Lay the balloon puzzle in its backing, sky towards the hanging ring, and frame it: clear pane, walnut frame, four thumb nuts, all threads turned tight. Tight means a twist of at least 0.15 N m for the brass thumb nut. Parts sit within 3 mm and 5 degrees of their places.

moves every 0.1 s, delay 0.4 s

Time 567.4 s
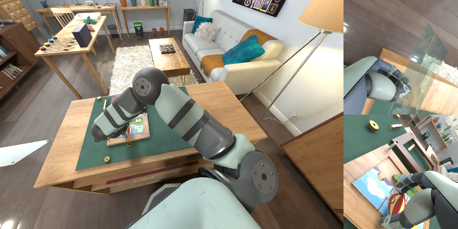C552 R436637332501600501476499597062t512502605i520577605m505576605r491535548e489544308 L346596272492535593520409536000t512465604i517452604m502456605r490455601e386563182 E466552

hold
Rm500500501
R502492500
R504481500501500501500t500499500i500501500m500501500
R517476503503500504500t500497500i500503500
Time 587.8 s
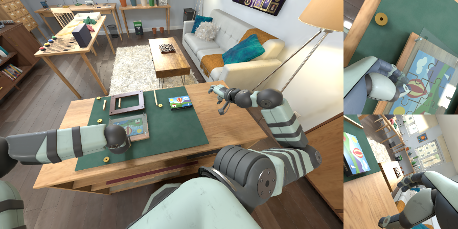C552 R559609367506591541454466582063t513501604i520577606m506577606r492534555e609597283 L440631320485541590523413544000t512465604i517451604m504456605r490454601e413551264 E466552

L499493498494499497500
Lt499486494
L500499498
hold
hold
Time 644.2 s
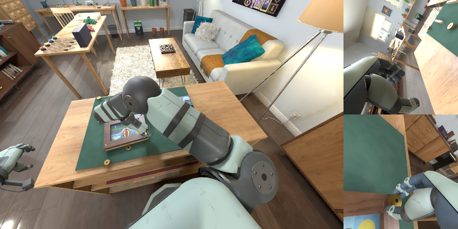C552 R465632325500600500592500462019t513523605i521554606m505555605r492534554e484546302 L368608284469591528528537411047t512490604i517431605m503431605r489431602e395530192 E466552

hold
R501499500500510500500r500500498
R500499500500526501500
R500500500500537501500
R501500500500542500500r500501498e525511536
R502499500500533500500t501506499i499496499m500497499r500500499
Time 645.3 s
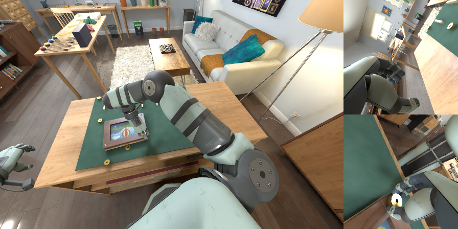C552 R464633324500600500556500417018t512523604i521553606m506555605r492534548e493550316 L368608284469591528528537411047t512490604i517431605m503431605r489431602e395530192 E466552

Rt501495500i500505500m500505500
Rt501492500i499510499m500509499r500500503
Rt500492500r500500505
Rt500496500m500504500
Rr500500503
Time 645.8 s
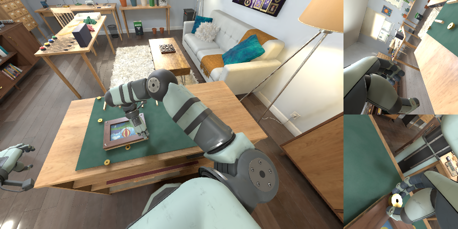C552 R464632325500600500552500415022t512521604i521555606m506558605r492534549e494551318 L368608284469591528528537411047t512490604i517431605m503431605r489431602e395530192 E466552

Rr500500502
hold
hold
R501496499500478500500
R501492499500455500500
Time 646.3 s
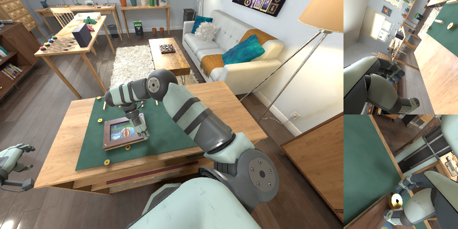C552 R464632325500600500552500415039t513514604i520565605m506566605r492534555e494551318 L368608284469591528528537411047t512490604i517431605m503431605r489431602e395530191 E466552

R501489498501451500500
R502493499500470500500
R503498501500489500500
hold
hold
hold
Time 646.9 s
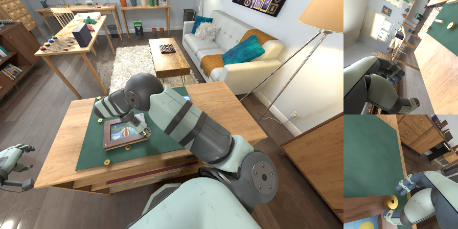C552 R464629325500600501590501456039t513514604i520565605m506566605r492534555e486544304 L368609284469591528528537411047t512490604i517431605m503431605r489431602e395530192 E466552

hold
hold
R503499499
hold
hold
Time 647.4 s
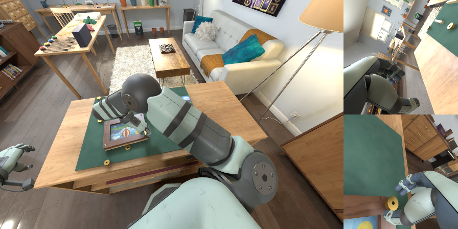C552 R464629325500600500591500460039t513514604i520565605m506566605r492534555e484543301 L368609284469591528528537411047t512490604i517431605m503431605r489431602e395530192 E466552

hold
R501499499
hold
hold
hold
hold
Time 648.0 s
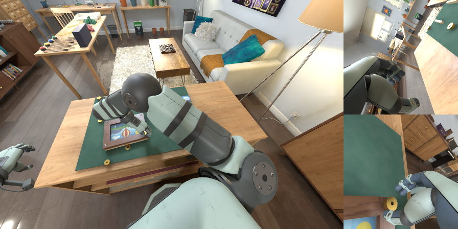C552 R464629325500600500591500459039t513514604i520565605m506566605r492534555e484543301 L368608284469591528528537411047t512490604i517431605m503431605r489431602e395530192 E466552

R501507499t500501500i499499500m500498500
R500512498t500505500i499495500m500495500
R500509499
Rt500505500i500496500m500495500
Rt500504500i500496500m500495500
Rt500504500i500496500m500495500
Rt500504500i500496500m500495500
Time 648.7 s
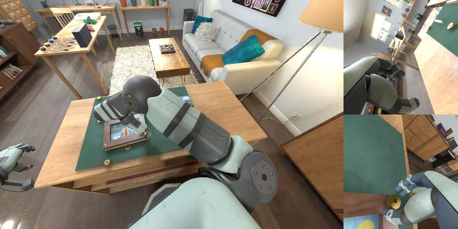C552 R464632324500600500591500459034t513516604i520563605m506563605r492534555e484545302 L368608284469591528528537411047t512490604i517431605m503431605r489431602e395530192 E466552

Rt500504500i500496500m500495500
Rt500504500i500496500m500499500
Rt500499500i500496500
Rt500504499i500499500m499497499
Rt500509498i500498499m499494498r500500498
Rt501510498
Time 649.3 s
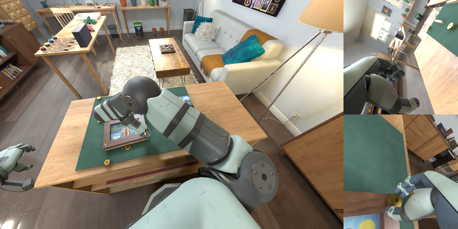C552 R464633324500600500591500459021t513522605i520556605m506556606r492534555e484546302 L368608284469591528528537411047t512490604i517431605m503431605r489431602e395530192 E466552

R502500500t501510498i499496499m500494498r500500497
R502500500
Rr500500498
Rr500500498
hold
R501500500500509500500r500500498
R501500500500525500500
R501500500500536500500r500500498
R501500501500539501500
R501500501500531501500t500504499i500498499m500497499
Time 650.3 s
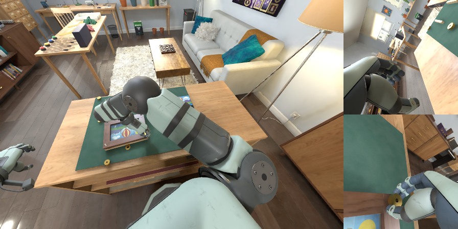C552 R464633325500600500591500459019t513523605i519555605m505555606r492534551e484546302 L368608284469591528528537411047t512490604i517431605m503431605r489431602e395530192 E466552

R502500500500515500500t500499500i500499500m500499500r500500501
Ri499500500m500500499
R501500499t501499500i500501500m500500499
Rt501499500i500501500m500501500
Rt500498500i500501500m500501500
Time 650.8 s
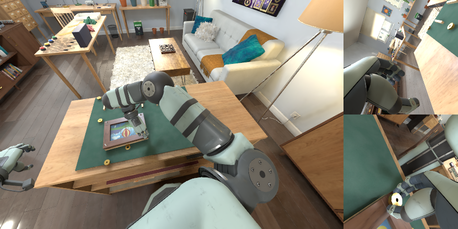C552 R464633325500600500555500417019t512524605i520556605m505556606r492534548e492551316 L368608284469591528528537411047t512490604i517431605m503431605r489431602e395530192 E466552

Rt500495500i500505500m500505500
Rt500492500i500510500m500509500r500500503
Ri500508500r500500504
Ri500503500m500504500r500500505
hold
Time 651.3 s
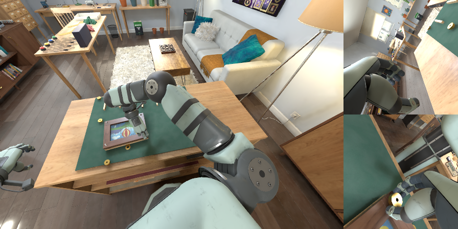C552 R464633325500600501553500415023t513522605i520558605m505558606r492534550e493552317 L368608284469591528528537411047t512490604i517431605m503431605r489431602e395530192 E466552

hold
hold
hold
hold
hold
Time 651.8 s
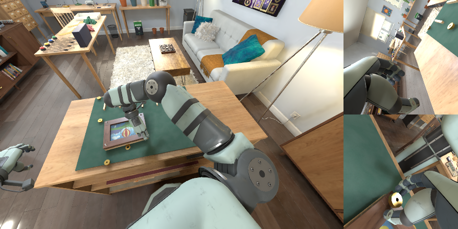C552 R464633325500600501553500415039t512514605i520565606m505566606r492534555e493552317 L368608284469591528528537411047t512490604i517431605m503431605r489431602e395530192 E466552

hold
hold
R502496498500478500500
R502491498500456500500
R501489498500453500500
R501493499500471500500
R502498501500490500500
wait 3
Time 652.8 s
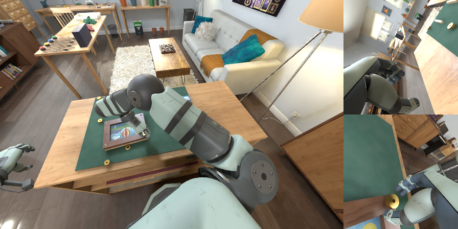C552 R464630324500600500587500450039t512514605i520565606m505566606r492534555e485545303 L368609284469591528528537411047t512490604i517431605m503431605r489431602e395530192 E466552

hold
hold
hold
hold
hold
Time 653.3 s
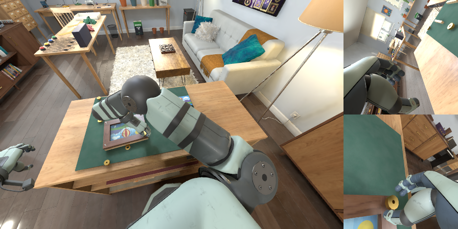C552 R464630325500600500591500458039t512514605i520565606m505566606r492534555e484545301 L368608284469591528528537411047t512490604i517431605m503431605r489431602e395530191 E466552

R502500499
hold
R502502499t500505500i500496500m500496500
R502507499t500506500i500495500m500494500
R502508500t500506500i500495500
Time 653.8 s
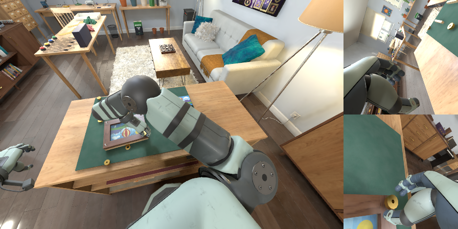C552 R464630325500600500591500458039t512514605i520565606m505566606r492534555e484545301 L368608284469591528528537411047t512490604i517431605m503431605r489431602e395530192 E466552

R502504500t500505500i500494500m500494500
Rt500505500i500494500m500494500
Rt500505500i500494500m500494500
Rt500505500i500494500m500494500
Rt500502499i500498499m500498499
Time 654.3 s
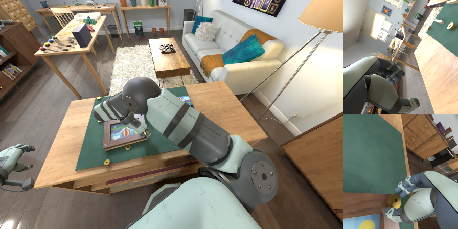C552 R464632325500600500591500458028t513519605i520560606m505560606r492534555e484546302 L368608284469591528528537411047t512490604i517431605m503431605r489431602e395530192 E466552

Rt500507498i500497499m500497498r500500499
Rt501512496i499495498m500495497r500500497
Rt501514496i499494498m500494497
Ri499493498m500493497
Rr500500498
R502499500r500500498
Rm499493498r500500498
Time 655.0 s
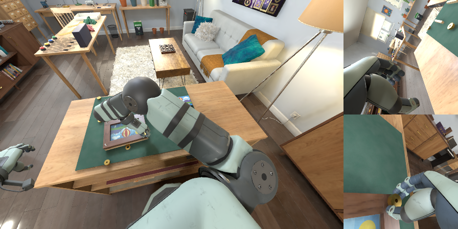C552 R464632325500600500591500458019t513523604i520555605m505555605r492534554e484546302 L368608284469591528528537411047t512490604i517431605m503431605r489431602e395530192 E466552

hold
Rr500500498
hold
R502499500500502500500
R502499500500514500500r500501499
R502499500500529501500e513506523
R501499500500537501500
R502499500500537500500t502510498i499495499m500495498r500501499
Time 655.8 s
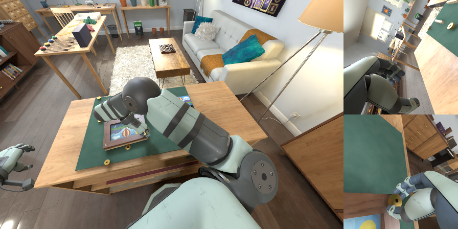C552 R464632325500600500591500458018t513523604i520554605m505555605r492534549e484546302 L368608284469591528528537411047t512490604i517431605m503431605r489431602e395530192 E466552

R502498500500524500500t501504499i500498499m500498499r500500499
Rt501500500i500501500m500500499r500499500
Rt500499500m500501500r500499501
R501499498500500500500i500501500
Rt500499500i500501500m500501500
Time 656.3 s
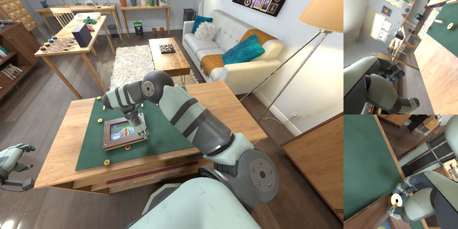C552 R464632325500600500556500417019t512523604i520554605m505555606r492535548e491550314 L368608284469591528528537411047t512490604i517431605m503431605r489431602e395530191 E466552

Rt500498500i500503500m500503500
Rt500493500i500507500m500506500r500500502
Rt501492500i499508500m500508500r500499504
Rt501494500r500499505
Rr500500505
Ri500501500
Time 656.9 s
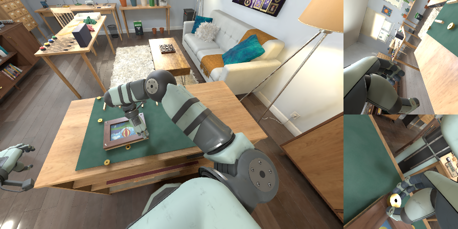C552 R464632325500600500553500415023t512521605i521557605m505557605r492534548e493551317 L368608284469591528528537411047t512490604i517431605m503431605r489431602e395530191 E466552

Rm501500500
hold
hold
R501496499500478500500
R501491499500456500500
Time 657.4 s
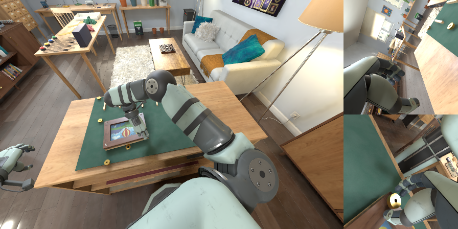C552 R464632325500600500553500415038t513514605i520565605m505565605r492534554e493551317 L368608284469591528528537411047t512490604i517431605m503431605r489431602e395530191 E466552

R501489498501453500500
R502494499500472500500
R503498501500491500500
hold
hold
hold
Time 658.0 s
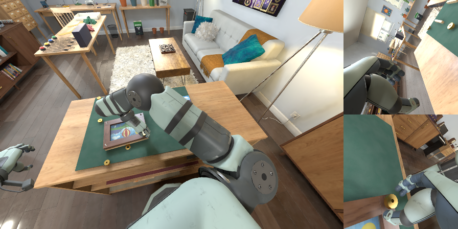C552 R464629325500600501587500450039t513513605i520565605m506565605r492534555e485544303 L368609284469591528528537411047t512490604i517431605m503431605r489431602e395530192 E466552

hold
hold
R501500499
hold
hold
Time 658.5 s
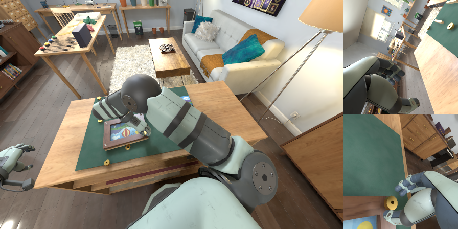C552 R464629325500600501591500458039t513513605i520565605m506565605r492534555e484544301 L368608284469591528528537411047t512490604i517431605m503431605r489431602e395530191 E466552

hold
hold
hold
hold
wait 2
R502506500t500502500i500498500m500498500
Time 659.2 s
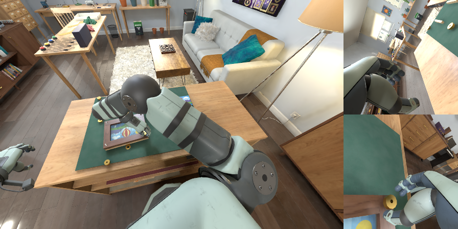C552 R464629325500600501590500457039t513513605i520565605m506565605r492534555e484544301 L368608284469591528528537411047t512490604i517431605m503431605r489431602e395530192 E466552

R503511500t500505500i500495500m500495500
R502509500t500505500i500495500m500495500
Rt500505500i500495500m500495500
Rt500504500i500495500m500495500
Rt500504500i500494500m500495500
Rt500504500i500494500m500494500
Rt500505500i500494500m500494500
Rt500502500i500500499m500500499
